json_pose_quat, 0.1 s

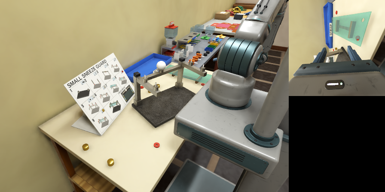R 228 -431 165, 89 6 -45, -44 -15 -89, 70. Base. Camera -33 638 630, 51 -65 -56, -80 -61 -2
{"arm": {"position": [0.228, -0.431, 0.165], "rotation": [0.359, -0.656, 0.543, -0.381], "gripper": 0.070}, "base": [0.000, 0.000, 0.000]}

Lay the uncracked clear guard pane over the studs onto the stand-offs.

{"arm": {"position": [0.223, -0.467, 0.149], "rotation": [0.429, -0.589, 0.536, -0.427]}}
